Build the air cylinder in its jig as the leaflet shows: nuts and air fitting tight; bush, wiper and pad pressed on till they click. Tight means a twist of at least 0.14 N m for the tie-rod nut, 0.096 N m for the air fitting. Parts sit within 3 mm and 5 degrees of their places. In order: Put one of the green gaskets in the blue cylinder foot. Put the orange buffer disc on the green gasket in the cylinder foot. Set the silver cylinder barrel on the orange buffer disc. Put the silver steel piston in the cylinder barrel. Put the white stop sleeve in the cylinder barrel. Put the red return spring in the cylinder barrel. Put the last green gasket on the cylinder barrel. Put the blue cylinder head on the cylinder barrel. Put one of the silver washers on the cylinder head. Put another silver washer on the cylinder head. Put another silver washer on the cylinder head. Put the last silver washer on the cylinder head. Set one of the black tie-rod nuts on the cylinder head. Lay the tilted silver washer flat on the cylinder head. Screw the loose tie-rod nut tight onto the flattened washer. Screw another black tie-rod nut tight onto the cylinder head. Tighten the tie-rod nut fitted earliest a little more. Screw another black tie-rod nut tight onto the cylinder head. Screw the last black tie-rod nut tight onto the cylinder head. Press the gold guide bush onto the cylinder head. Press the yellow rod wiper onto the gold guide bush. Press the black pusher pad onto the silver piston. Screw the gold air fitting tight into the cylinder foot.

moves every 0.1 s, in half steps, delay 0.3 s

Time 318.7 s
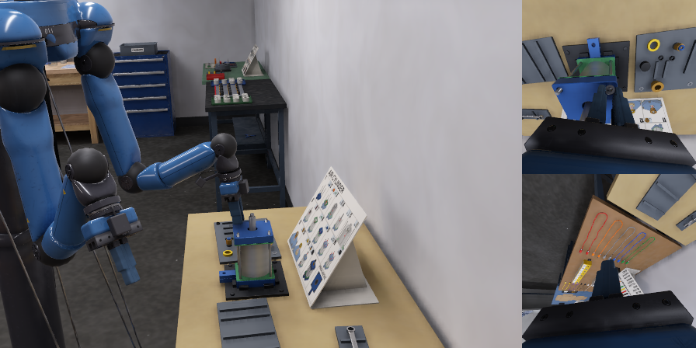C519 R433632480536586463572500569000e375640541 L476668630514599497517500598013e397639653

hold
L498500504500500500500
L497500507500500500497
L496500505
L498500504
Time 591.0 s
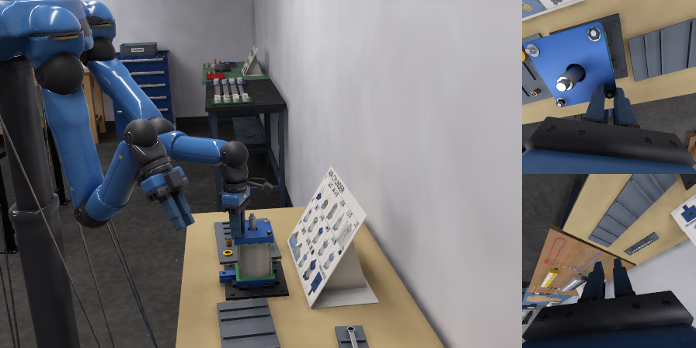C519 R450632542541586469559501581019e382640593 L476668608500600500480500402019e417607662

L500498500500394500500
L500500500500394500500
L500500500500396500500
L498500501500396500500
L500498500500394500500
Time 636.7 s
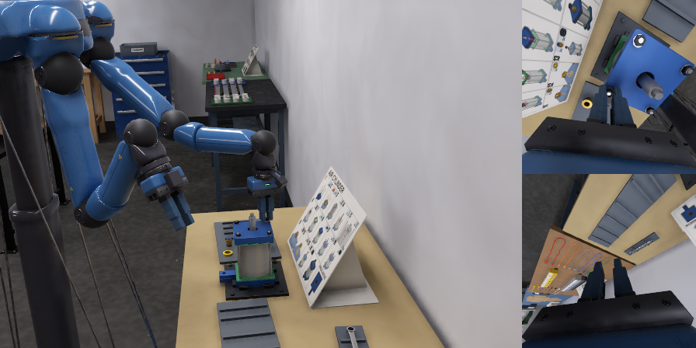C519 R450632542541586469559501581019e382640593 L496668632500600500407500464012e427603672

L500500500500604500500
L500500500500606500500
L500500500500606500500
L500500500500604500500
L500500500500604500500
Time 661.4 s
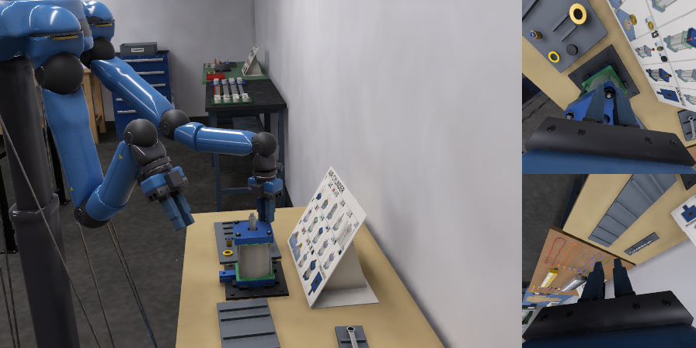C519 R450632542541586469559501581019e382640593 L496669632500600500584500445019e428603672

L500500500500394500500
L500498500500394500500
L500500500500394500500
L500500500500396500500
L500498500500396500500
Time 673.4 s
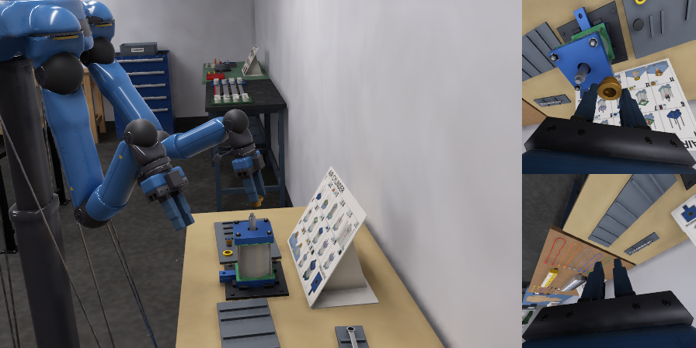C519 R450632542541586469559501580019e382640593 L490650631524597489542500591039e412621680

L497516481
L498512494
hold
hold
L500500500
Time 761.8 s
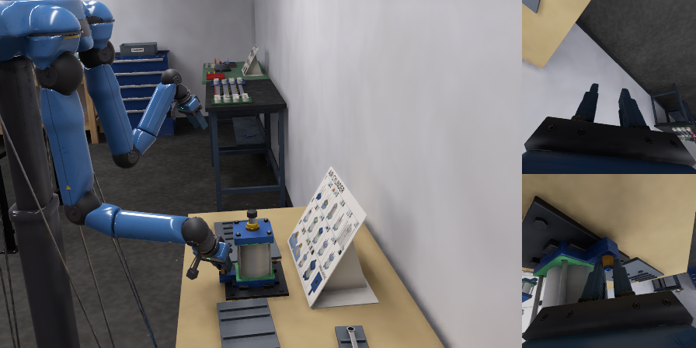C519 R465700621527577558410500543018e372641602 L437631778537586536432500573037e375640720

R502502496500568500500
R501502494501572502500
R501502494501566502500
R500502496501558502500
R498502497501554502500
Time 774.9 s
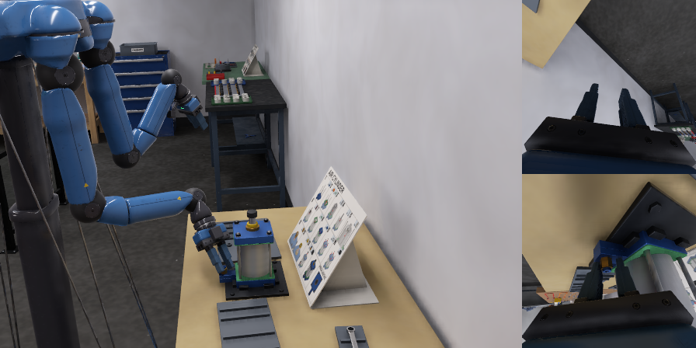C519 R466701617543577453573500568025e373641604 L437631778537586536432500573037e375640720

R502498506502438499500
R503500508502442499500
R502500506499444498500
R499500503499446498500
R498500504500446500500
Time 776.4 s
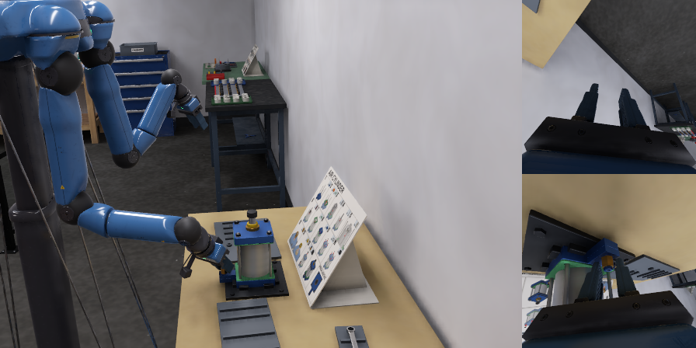C519 R465700621533576556414500552025e368641602 L437631778537586536432500573037e375640720

hold
R500500500498502501489
hold
R500500500500500500500
hold
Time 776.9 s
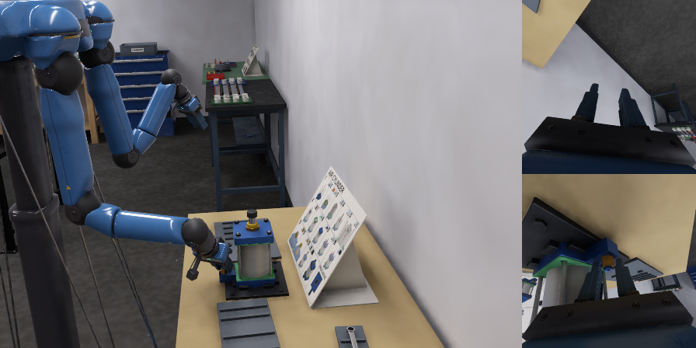C519 R465700621527576559409500542025e372641602 L437631778537586536432500573037e375640720

hold
hold
R500500500500510500500
R502500499500532500500
R503500498500552500500
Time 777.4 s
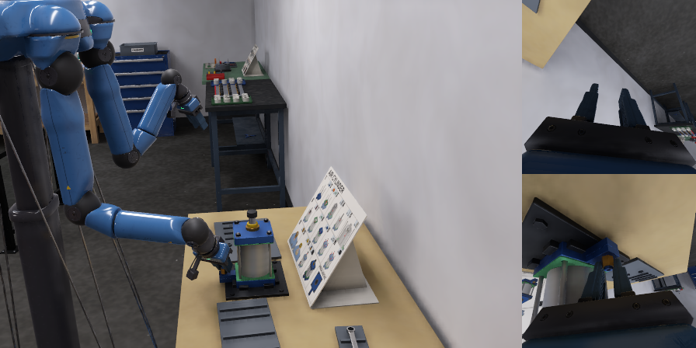C519 R465700621527577558410500543018e372641602 L437631778537586536432500573037e375640720

R504502495500564500500
R504502495498572501500
R501502494499570503500
R500502496501560502500
R500502496501556502500
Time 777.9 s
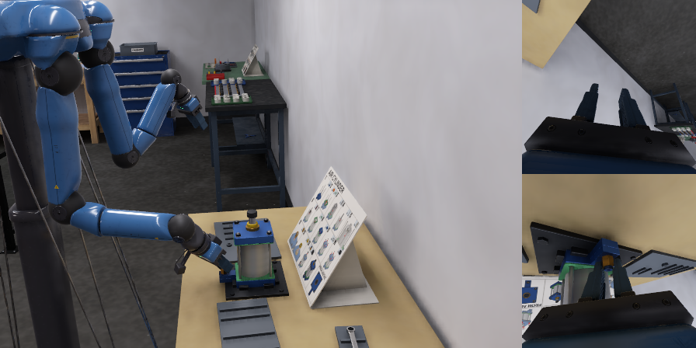C519 R466700620549577541436500576018e361641603 L437631778537586536432500573037e375640720

R498502497501554502500
R498502497501554502500
R498502497501554502500
R496502498503556501500
R496502498503556501500
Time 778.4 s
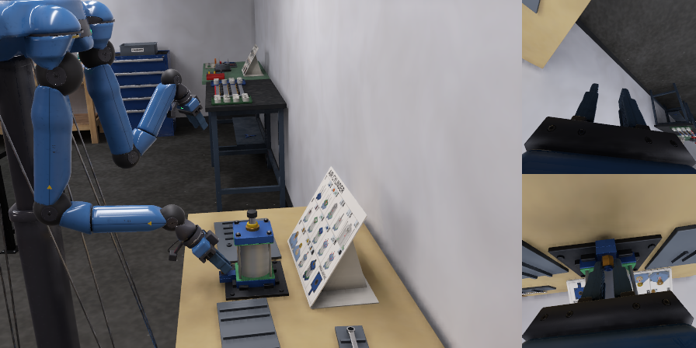C519 R467700618564577508487501599018e353639599 L437631778537586536432499573037e375640720

R496502498501564502500
R495502496501580502500
R493502497502588499500
R493500500502576499500
R494500502500554500515
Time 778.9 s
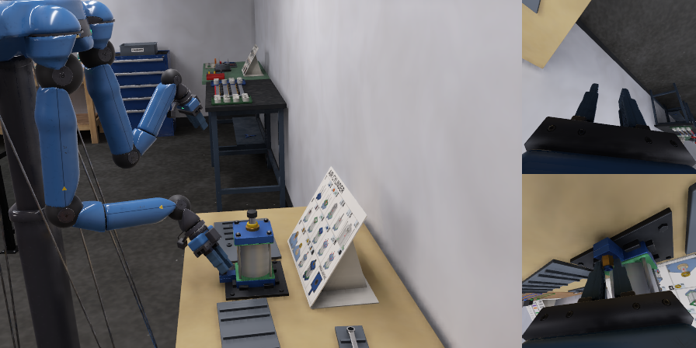C519 R467700616555577467552501586018e365641599 L437631777537586536432499573037e375640720

R495500503501528502507
hold
hold
R499500506502500499500
hold
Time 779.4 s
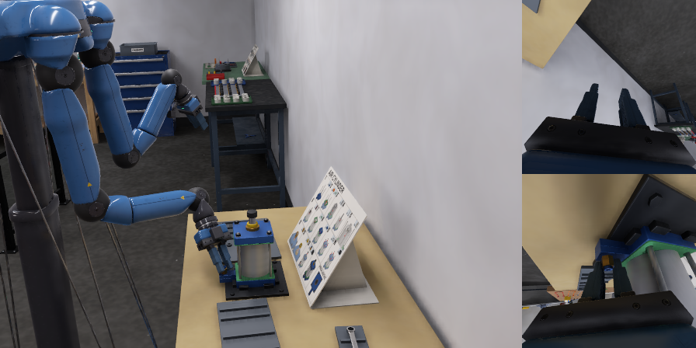C519 R466700615536576447582501557018e377641606 L437631778537586536432499573037e375640720

R500500500500494500500
R503500501501472502500
R503500501501450502500
R503500501500432500500
R502500503501424497500
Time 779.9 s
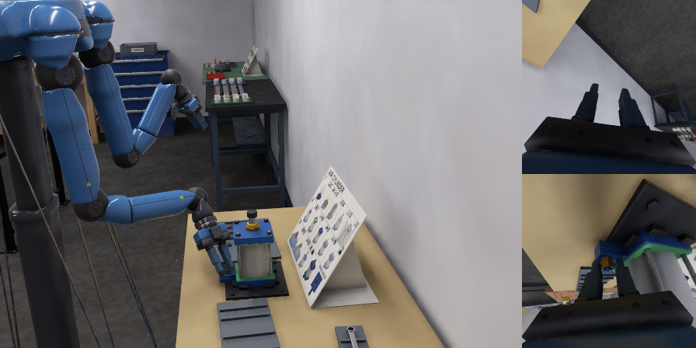C519 R466700617539577449579500561025e376641606 L437631778537586536432500573037e375640720

R502500506502424499500
R500500507500426500500
R502500506500434500500
R502498506499444498500
R502498503501466497500
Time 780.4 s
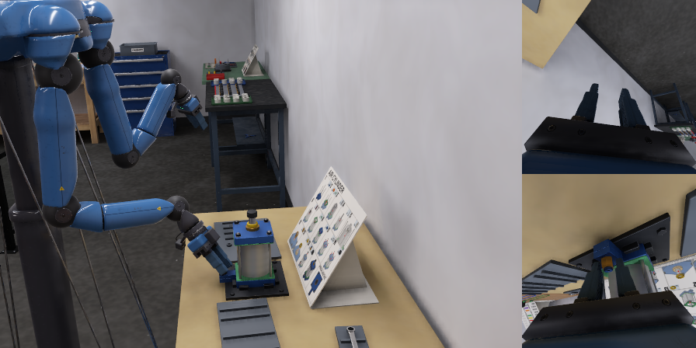C519 R466701618562577488519500598025e356640597 L437631778537586536432500573037e375640720

hold
hold
hold
R500500500498500501486
hold
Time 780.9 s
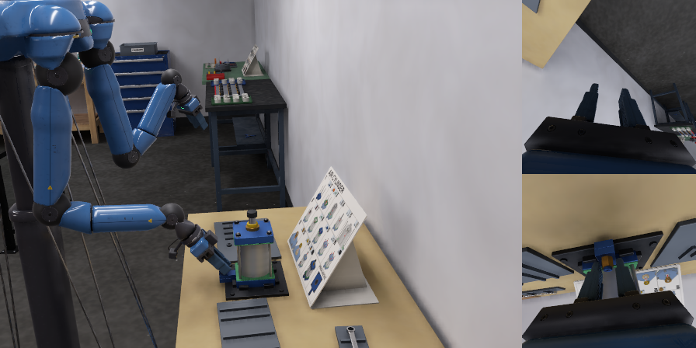C519 R467701618564577506492499600025e353639598 L437631778537586536432500573037e375640720

R500498500500500500500
hold
hold
hold
R498500501500510500500
R499500498500534500500
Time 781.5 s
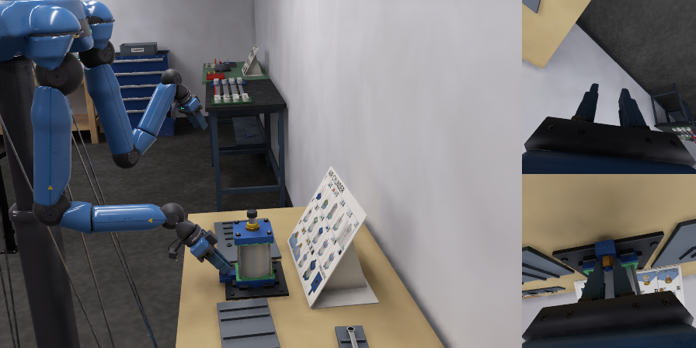C519 R467701618564577505492500600018e353639598 L437631778537586536432499573037e375640720

R498500497501552502500
R498500497501562502500
R498500497502564499500
R499498498501542497500
R500498500499514498504
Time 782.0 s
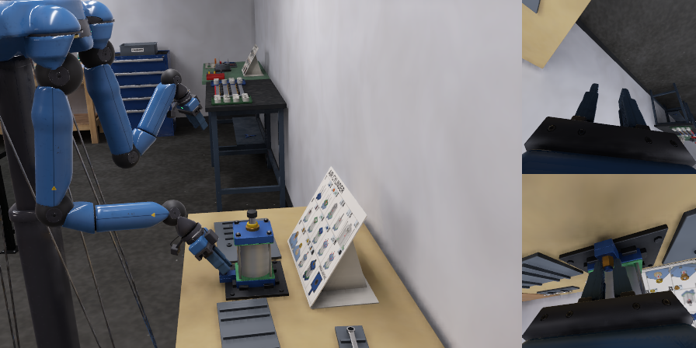C519 R466701617562577487519501598018e358640597 L437631778537586536432499573037e375640720

R501498502502504499500
hold
hold
hold
hold
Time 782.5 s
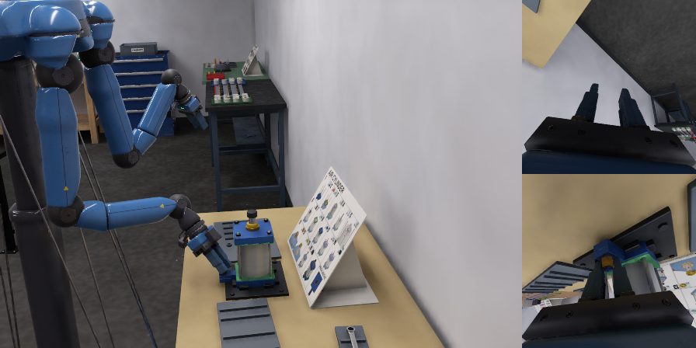C519 R466701617558577473542500591018e362641598 L437631778537586536432499573037e375640720

hold
R499500498500530500500
R498500497500558500500
R496500498501570502500
R496500498501566502500
R497500499500540500500
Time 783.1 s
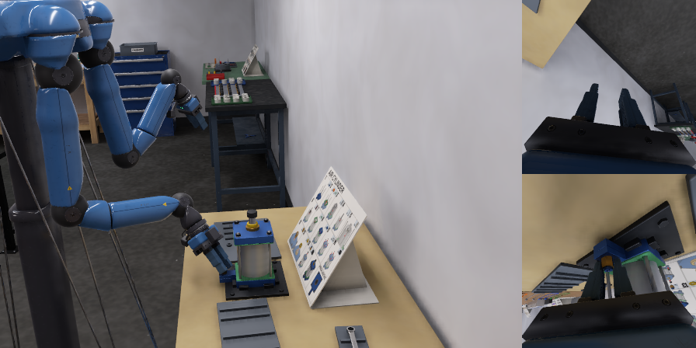C519 R466701616551576461560500580018e368641601 L436631778537586536432500573037e375640720

R498498501502516499500
hold
hold
hold
hold
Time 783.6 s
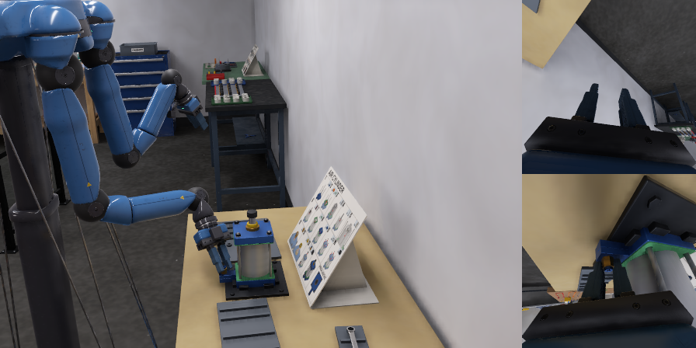C519 R465701616536577448582500557018e376641606 L437631778537586536432499573037e375640720

R501498502500500500514
R501498502500500500507
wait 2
R494492506
R485474517
R476456530500500500512
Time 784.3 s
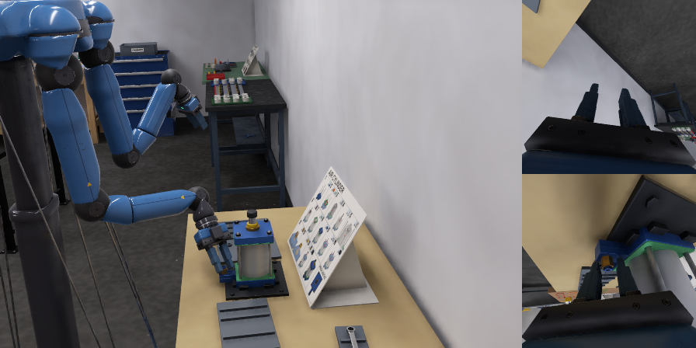C519 R466700616536577447582500557032e377641606 L437631778537586536432500573037e375640720

R471440540
R467430548500500500527
R466428551
R469436544498500501535
R477448534
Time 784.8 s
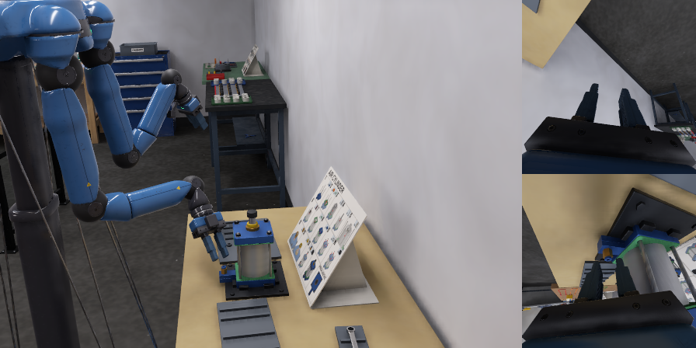C519 R460689624537577448582500557025e375641606 L437631778537586536432499573037e375640720

R485466521
hold
R498498501
hold
hold
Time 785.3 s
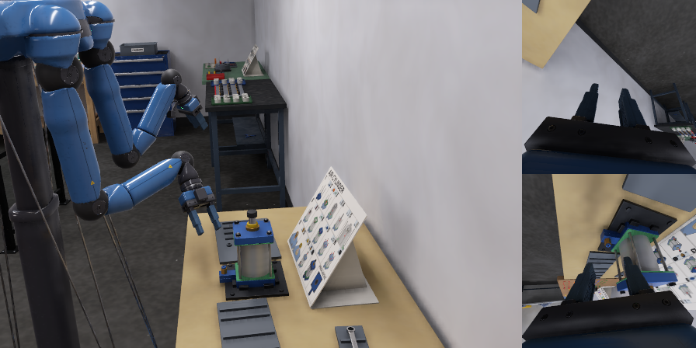C519 R454676633537577447582500557060e376641608 L437631778537586536432500573037e375640720

hold
hold
hold
hold
hold
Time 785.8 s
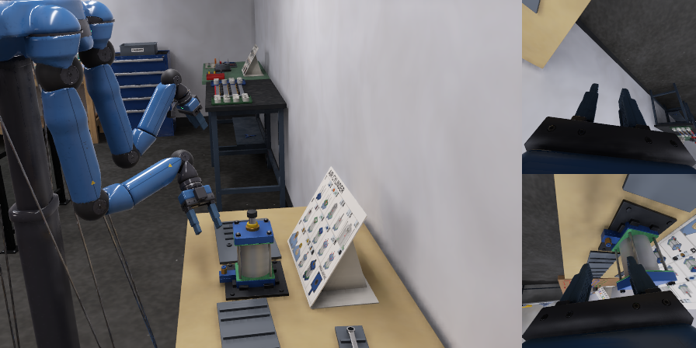C519 R453676633536577447582500557060e376641608 L437631778537586536432500573037e375640720

hold
hold
hold
hold
hold
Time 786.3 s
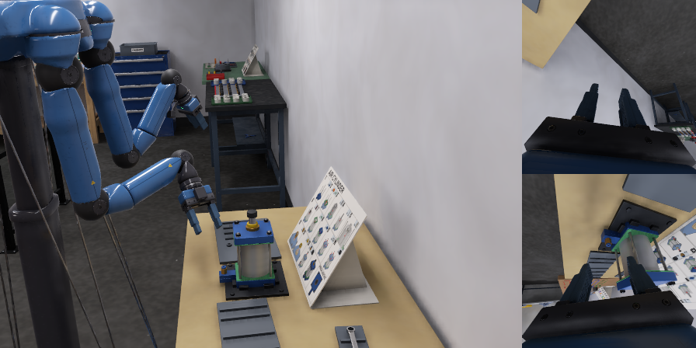C519 R453676633536577447582500557060e376641608 L437631778537586536432500573037e375640720

done
